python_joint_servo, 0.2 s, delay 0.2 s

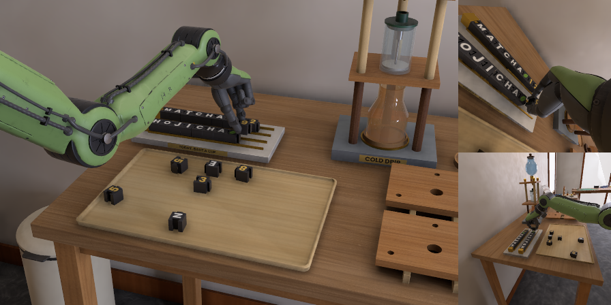R joints 40 7 65 -65 -21, 700 -259 63, 7 -32 -95, 98 21 0, 10, tips 15 29 124, 16 63 126, 7 45 62, -10 42 56. Torso joints 682. Base. Camera -245 -778 596, 76 44 -49, 50 -87 0
arm.servo_j([0.694, 0.129, 1.143, -1.135, -0.370])
arm.gripper.move(0.010)
arm.move_thumb(0.015, 0.029, 0.124)
arm.move_index(0.016, 0.063, 0.126)
arm.move_middle(0.007, 0.045, 0.062)
arm.move_ring(-0.010, 0.042, 0.056)
torso.move(0.682)
base.move(0.000, 0.000, 0.000)

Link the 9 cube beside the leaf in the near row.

arm.servo_j([0.693, 0.132, 1.139, -1.127, -0.357])
arm.gripper.move(0.000)
arm.move_thumb(0.018, 0.046, 0.119)
arm.move_index(0.018, 0.046, 0.120)
arm.move_middle(0.007, 0.044, 0.063)
arm.move_ring(-0.010, 0.043, 0.056)
